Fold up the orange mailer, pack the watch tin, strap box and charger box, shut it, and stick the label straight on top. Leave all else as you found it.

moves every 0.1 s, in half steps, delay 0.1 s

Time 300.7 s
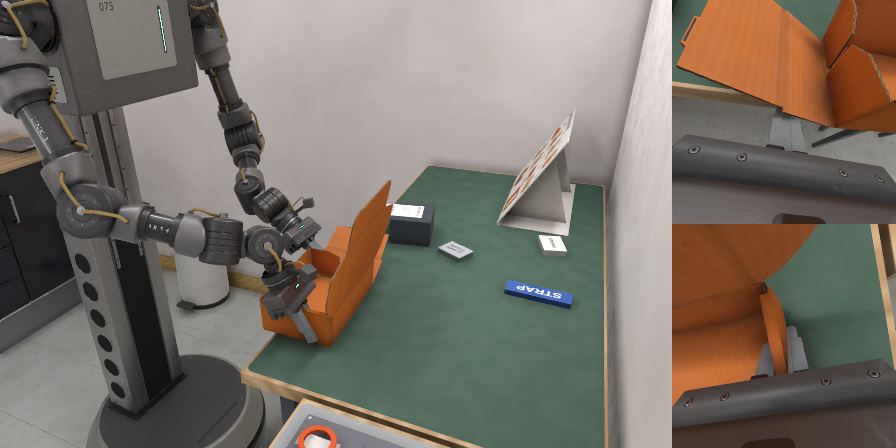C526 R484663454543588481458501409009e387595462 L491664530569559458449500414000e429608620

R502524501 L478480439
L487492457
L495498478
hold
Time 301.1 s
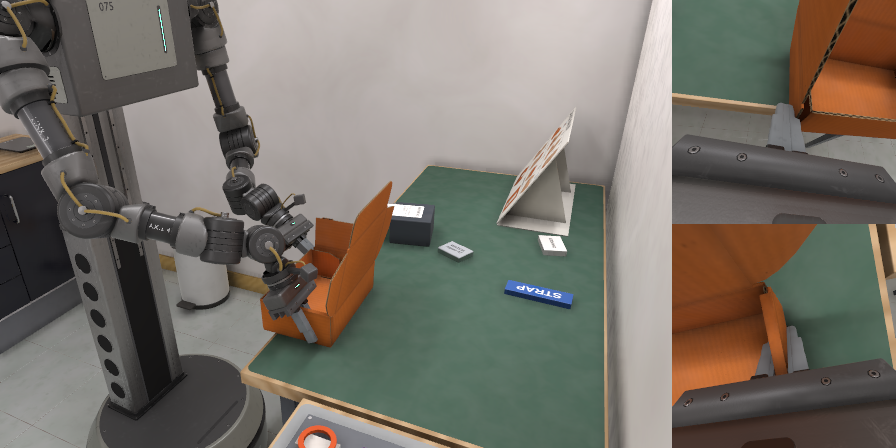C526 R484663454542588480458500409009e387594462 L487659521570559458449500414000e427609612

hold
L507468504503490503500
L511436512502480510510e503500487
L515426510486486525507
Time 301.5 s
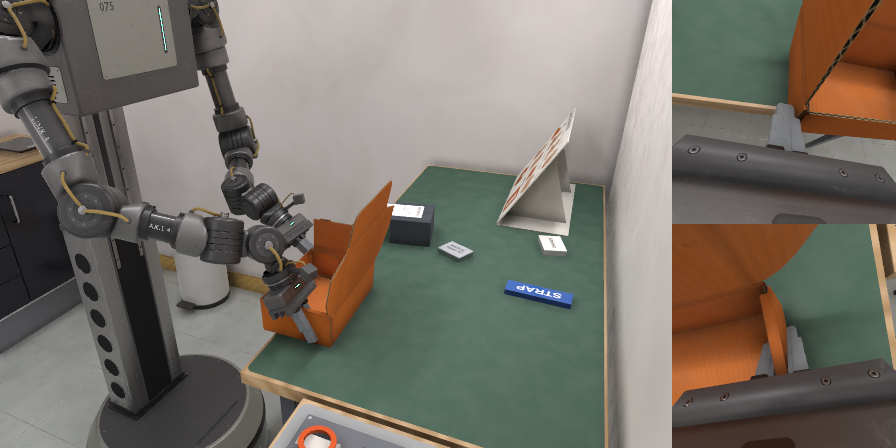C526 R484663454543588481458500409009e387595462 L487656521570559461451500413000e426609610

L518432507470498538509e530490563
L521442510468504538500e527488573
L520450507470506532500e514490557
L518458500472504529500e510494535
